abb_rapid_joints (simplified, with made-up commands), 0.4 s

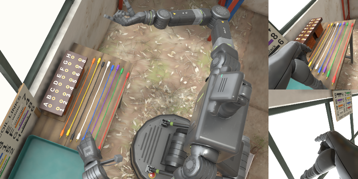R joints 26 69 -20 119 -3 -12 -48, 561 -327 371, 86 -18 47, 37 86 -34, 72, tips 15 -12 123, 15 106 124, 6 44 74, -10 40 67, -21 39 59. L joints 33 45 -4 112 82 -88 -8, 441 240 195, -5 -25 -97, -71 69 -14, 72, tips 15 12 123, 15 -105 124, 6 -44 75, -10 -40 66, -22 -39 60. Torso joints 257. Base. Camera 341 439 1509, 1 -35 -94, -94 -32 10
T_ROB_R: MoveAbsJ [26.4,69.3,-19.7,118.7,-3.5,-12.2,-48.3], v10, fine, tool0;
T_ROB_R: g_MoveTo 71.9;
T_ROB_R: Set_thumb [15.1,-12.3,123.0];
T_ROB_R: Set_index [15.4,105.5,123.8];
T_ROB_R: Set_middle [6.3,43.8,74.2];
T_ROB_R: Set_ring [-10.0,40.4,66.5];
T_ROB_R: Set_little [-21.3,39.2,59.4];
T_ROB_L: MoveAbsJ [33.0,45.3,-4.5,112.4,81.5,-87.9,-7.9], v10, fine, tool0;
T_ROB_L: g_MoveTo 71.9;
T_ROB_L: Set_thumb [15.1,12.3,123.0];
T_ROB_L: Set_index [15.0,-105.4,123.6];
T_ROB_L: Set_middle [6.1,-43.9,74.6];
T_ROB_L: Set_ring [-9.8,-40.2,66.3];
T_ROB_L: Set_little [-21.6,-39.0,59.9];
Set_torso [257.3];
Set_base [0.0,0.0,0.0];

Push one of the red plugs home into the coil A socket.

T_ROB_R: MoveAbsJ [38.2,54.9,-29.9,119.1,27.3,-37.2,-18.7], v400, fine, tool0;
T_ROB_R: g_MoveTo 71.4;
T_ROB_R: Set_thumb [14.9,-12.0,123.1];
T_ROB_R: Set_index [15.7,105.6,124.2];
T_ROB_R: Set_middle [6.3,43.7,74.1];
T_ROB_R: Set_ring [-10.1,40.6,66.5];
T_ROB_R: Set_little [-21.1,39.2,59.3];
T_ROB_L: MoveAbsJ [33.1,45.3,-4.4,112.4,81.6,-88.0,-7.8], v10, fine, tool0;
T_ROB_L: g_MoveTo 71.7;
T_ROB_L: Set_thumb [15.0,11.9,123.1];
T_ROB_L: Set_index [14.9,-105.7,124.2];
T_ROB_L: Set_middle [6.1,-43.9,74.5];
T_ROB_L: Set_ring [-9.8,-40.5,66.8];
T_ROB_L: Set_little [-21.5,-38.8,60.4];
Set_base [-0.2,-0.1,0.0];
